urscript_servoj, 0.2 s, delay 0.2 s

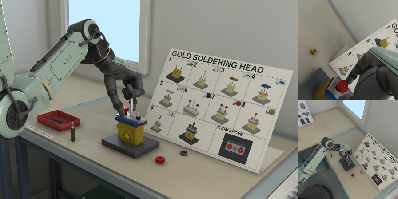R joints -27 2 113 -23 -81 4, 547 154 979, 7 -30 -95, 97 24 0, 17, tips 20 31 148, 20 81 149, 8 53 90, -13 48 80. Torso joints 786. Camera -101 -682 1360, 63 71 -32, 76 -65 4
servoj([-0.4795, 0.0327, 1.9718, -0.3934, -1.4103, 0.0701])
rq_move(218)
set_thumb([0.020, 0.031, 0.148])
set_index([0.020, 0.081, 0.149])
set_middle([0.008, 0.053, 0.090])
set_ring([-0.013, 0.048, 0.080])
set_torso([0.786])

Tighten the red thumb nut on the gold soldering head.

servoj([-0.4138, -0.0004, 2.0115, -0.2013, -1.3338, -0.2179])
rq_move(217)
set_index([0.020, 0.081, 0.150])
